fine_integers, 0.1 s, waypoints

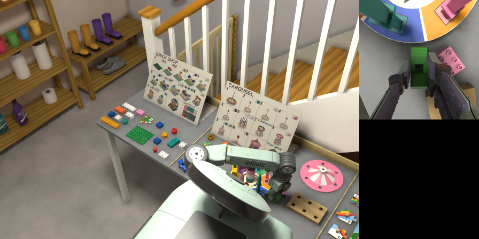R 619 12 45, 5 13 -99, 95 -32 0, 23. Base. Camera -407 -286 1448, 59 45 -67, 56 -82 -6
61881,1177,4530,-24799,-17867,-1770,2339,0,0,0

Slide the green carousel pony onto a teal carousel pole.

61870,1184,8176,-26431,-15432,-1913,1357,-12,-27,-1
